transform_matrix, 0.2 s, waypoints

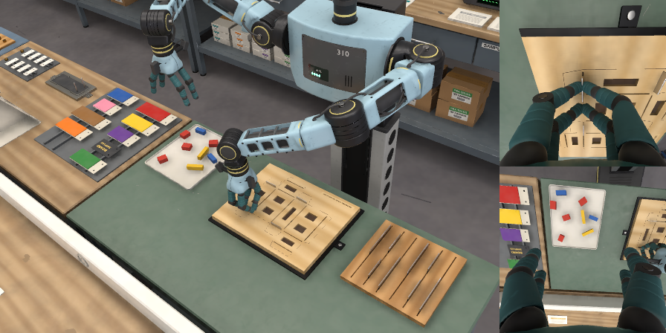R 379 -378 295, 0 0 -100, 0 100 0, 112, tips 19 -66 131, 19 66 131, -19 66 131, -19 -66 131. L 460 -85 46, 1 11 -99, -100 10 0, 0, tips 19 5 130, 19 -6 131, -19 -5 130, -19 5 130. Base. Camera 1202 594 1124, -55 -48 -68, -58 81 -10
right matrix: -1.000 0.000 -0.002 0.379 0.000 1.000 0.002 -0.378 0.002 0.002 -1.000 0.295; gripper: 0.112; thumb: 0.019 -0.066 0.131; index: 0.019 0.066 0.131; middle: -0.019 0.066 0.131; ring: -0.019 -0.066 0.131
left matrix: -0.100 -0.995 0.007 0.460 -0.989 0.100 0.106 -0.085 -0.106 0.003 -0.994 0.046; gripper: 0.000; thumb: 0.019 0.005 0.130; index: 0.019 -0.006 0.131; middle: -0.019 -0.005 0.130; ring: -0.019 0.005 0.130
base: 0.000 0.000 0.000

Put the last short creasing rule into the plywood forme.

right matrix: -1.000 0.000 -0.001 0.379 0.000 1.000 0.001 -0.378 0.001 0.001 -1.000 0.295
left matrix: -0.099 -0.995 0.009 0.460 -0.990 0.100 0.103 -0.086 -0.103 0.001 -0.995 0.046; thumb: 0.019 -0.015 0.118; index: 0.019 0.027 0.106; middle: -0.019 0.025 0.108; ring: -0.019 -0.026 0.107
